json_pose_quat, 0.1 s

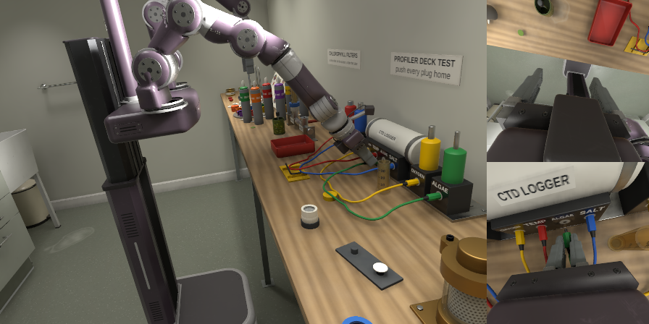R 627 -267 905, 60 -1 -80, -2 -100 -1, 14. L 362 201 1169, 0 0 -100, 0 -100 0, 94. Base. Camera 187 -1103 1293, 7 93 -36, 98 -13 -13
{"right": {"position": [0.627, -0.267, 0.905], "rotation": [0.001, -0.948, 0.013, -0.317], "gripper": 0.014}, "left": {"position": [0.362, 0.201, 1.169], "rotation": [0.000, -1.000, 0.000, 0.001], "gripper": 0.094}, "base": [0.000, 0.000, 0.000]}

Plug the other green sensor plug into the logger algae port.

{"right": {"position": [0.637, -0.267, 0.905], "rotation": [-0.003, -0.948, 0.014, -0.318], "gripper": 0.000}}
